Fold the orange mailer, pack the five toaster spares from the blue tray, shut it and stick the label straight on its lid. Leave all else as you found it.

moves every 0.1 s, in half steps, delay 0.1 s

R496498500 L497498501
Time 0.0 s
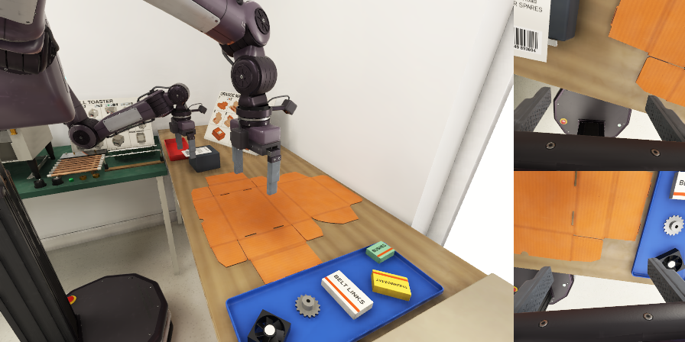C525 R501563370500600500561500421110e448466324 L435585470500600500561500421110e351564463

R496494500 L497494501
R496482500e503484504 L497484501e504484500
R497468501e504468505 L498470499e503468499
R497456501e504458505 L498458499e504458500
R496448498e501456503 L496450500e506456501
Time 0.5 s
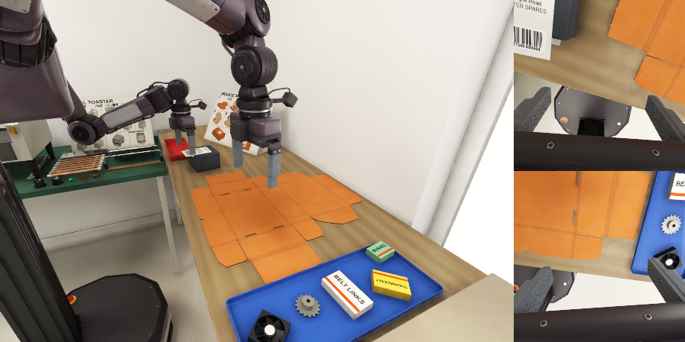C525 R501558370500600500561500421110e448463324 L435580470500600500561500421110e351560463

R496448498e501456503 L497448501e506456501
R496454500e503456504 L497454501e504458500
R496458500e504458505 L497458501e504458500
R496460500e504458505 L497460501e503458499
R497458501e504458505 L496460500e503458499
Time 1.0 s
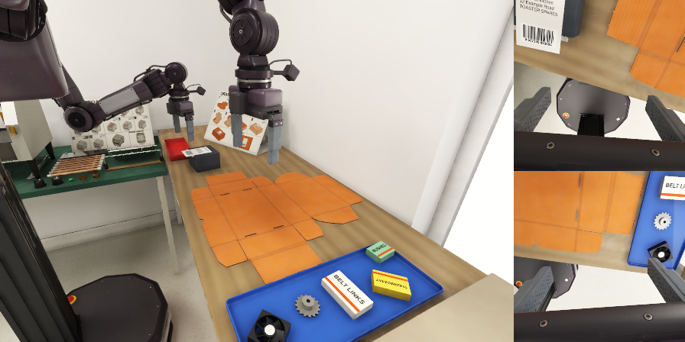C525 R501545370500600500561500421110e447451324 L435567470500600500561500421110e351549463

R496458500e504458505 L496460500e502458501
R496456500e503458504 L497458501e504458500
R496458500e503458504 L497460501e504458500
R496466498e506460506 L497466501e500460500
R498478499e506470506 L497478501e498466499
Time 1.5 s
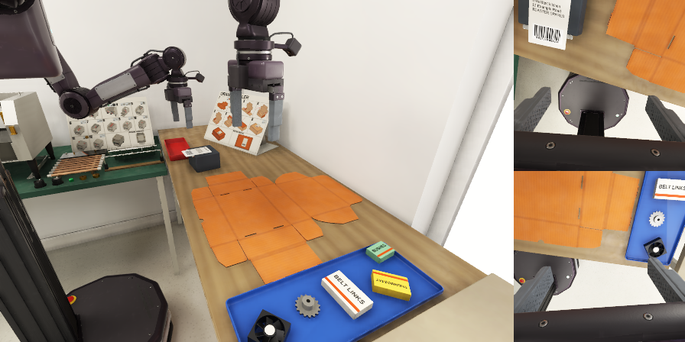C525 R501533370500600500561500421110e447437324 L435555470500600500561500421110e351535463

hold
hold
hold
hold
hold
B500499499
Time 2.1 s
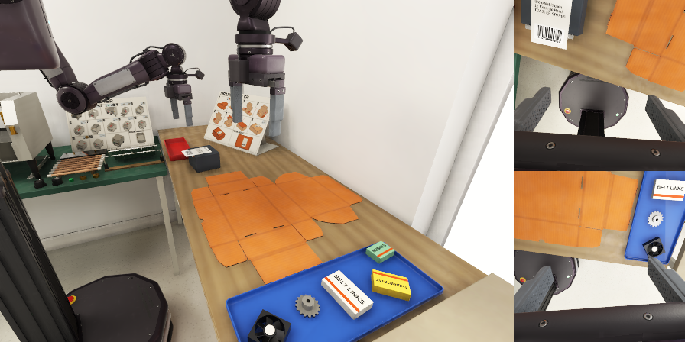C525 R501532370500600500561500421110e448436324 L435555470500600500561500421110e351533463

B503492494
B507482486
B511471478
L507500492 B513462471
B515456466
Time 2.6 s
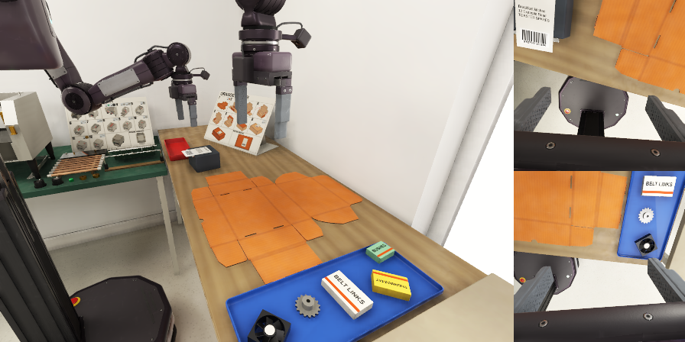C525 R505531361500600500558499419110e451436316 L443554463500600500558499419110e360533458

B516453464
B517452463
B516454465
B514460469
B511467475
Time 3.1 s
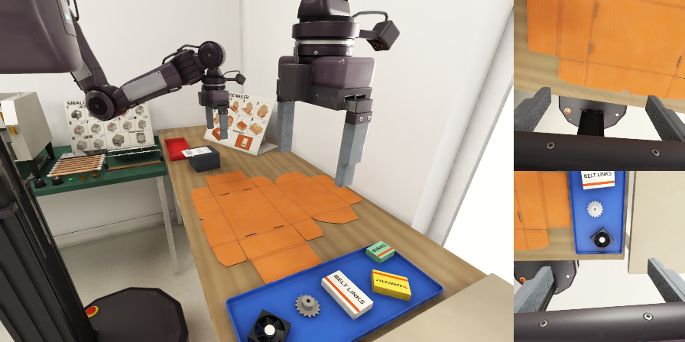C525 R522532318500600500545500411110e461436282 L476555429500600500545500411110e394533437

B508477482
B504488490
hold
hold
R494496503
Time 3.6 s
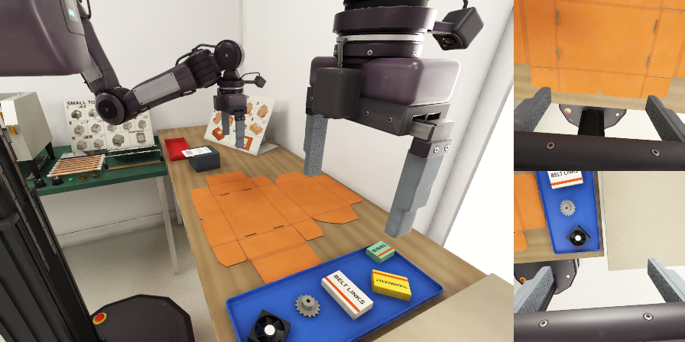C525 R525532305500600500541500409110e462436273 L485555418500600500541500409110e400533431

hold
hold
hold
hold
hold
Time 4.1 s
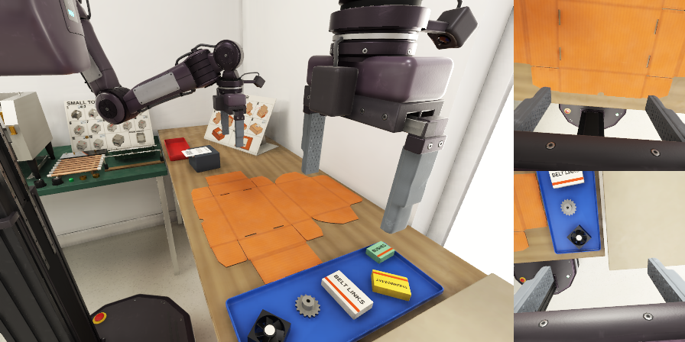C525 R525532306500600500541500409110e463436274 L485555418500600500541500409110e401533431

hold
hold
L502500501
L511508506505504496500
L527520517512510491500
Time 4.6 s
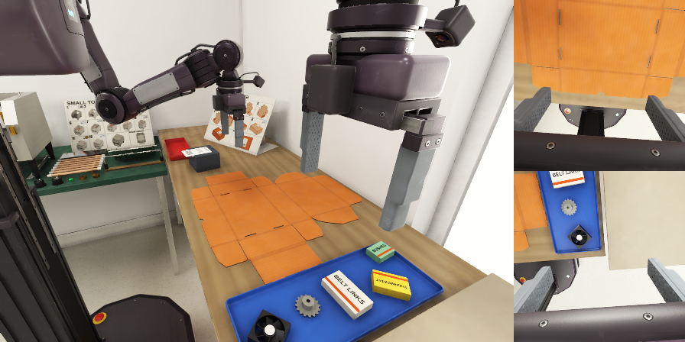C525 R525532306500600500541500409110e463436274 L485555419500600500541500409110e401533432

L543536530518518485500e511496522
L558548536520524479500e512494527
L565558536519530478500e514492537
L564568533514538478500e516490545
L554574527508542482500e515488547
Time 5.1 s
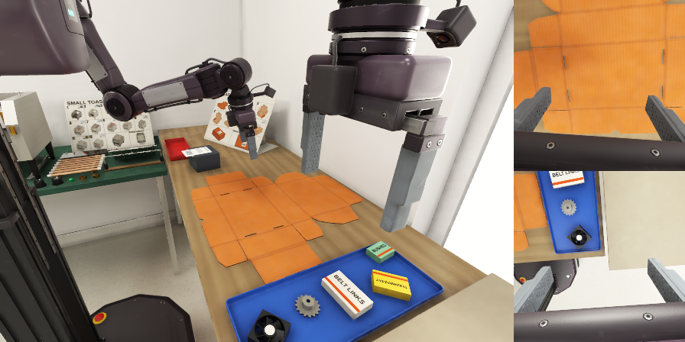C525 R525532306500600500541500409110e463436274 L498566426516598515524511403110e403532439

L537578520501542487500e514486549
L516578516493540492500e512486548
L495574513487536499500e513484543
L480562512485528506500e512484536
R496498500 L474546511485520506500e510486528
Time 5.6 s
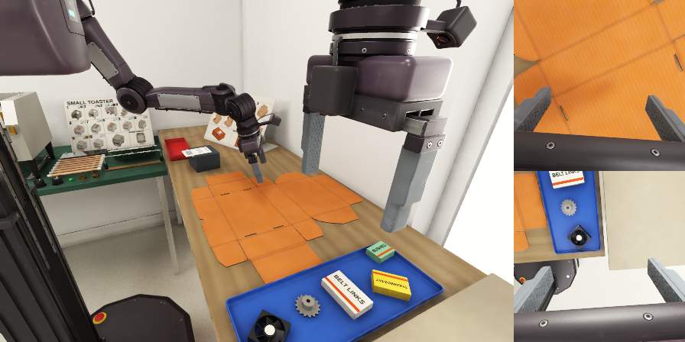C525 R525532306500600500541500409110e463436274 L507588432529596505487509401110e406528452

L476530507488514505500e507490520
L484516505493508505500e509494509
hold
hold
hold
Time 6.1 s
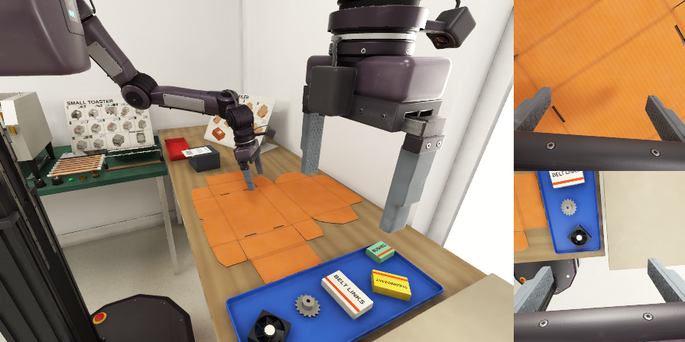C525 R525532306500600500541500409110e463436274 L502595433525597494476500403110e407527457

L497498501
hold
hold
L495496502
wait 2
R496462500
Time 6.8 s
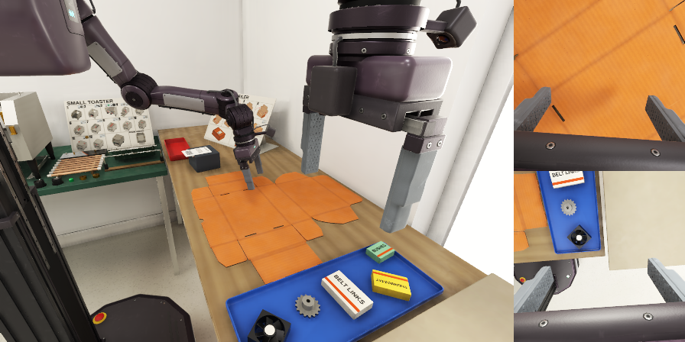C525 R525532306500600500541500409110e463436274 L502595433525597494476500403110e407527457

R497424501e489452517
R496412503e484428530
R494414503e483432532
R495414502e483438534
R497414501e482440538
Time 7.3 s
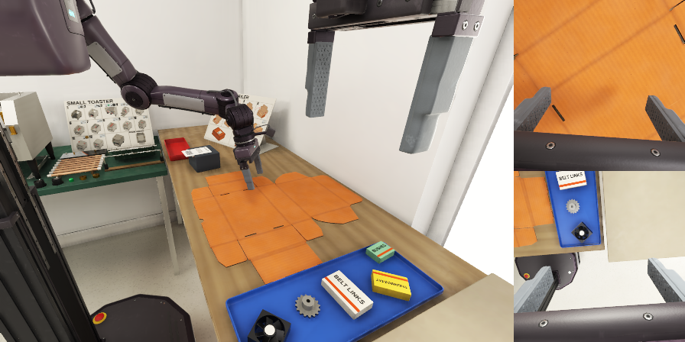C525 R525512306500600500541500409110e458424278 L502595434525597494476500403110e407527457

R497416501e483450534
R497420501
R497450501
hold
hold
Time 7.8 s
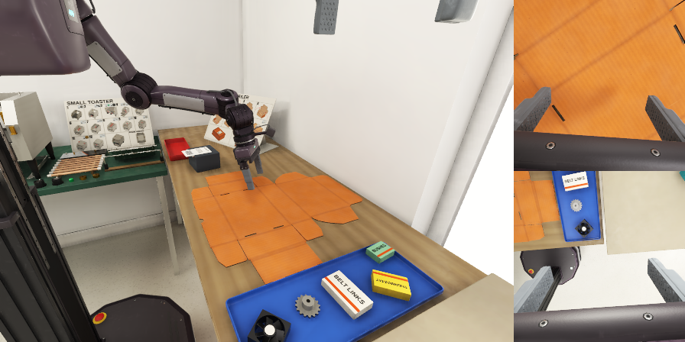C525 R525494306500600500541500409110e452412284 L502595433525597494476500403110e407526457

hold
hold
hold
R492496502
R492496502
